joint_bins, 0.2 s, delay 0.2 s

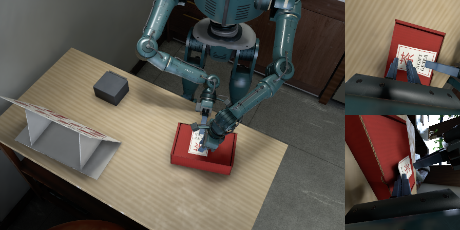R joints 65 13 -108 95 -3 -81 17, 520 5 92, 89 3 -46, 46 3 89, 0. L joints 69 6 -69 45 77 -77 -54, 601 20 114, 2 -31 -95, -100 -4 -1, 23. Torso joints 460. Base. Camera 1303 65 1314, -56 -13 -82, -25 97 1

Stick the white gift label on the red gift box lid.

128 128 128 128 128 129 128 0 125 123 128 117 127 132 122 53 128 128 128 128
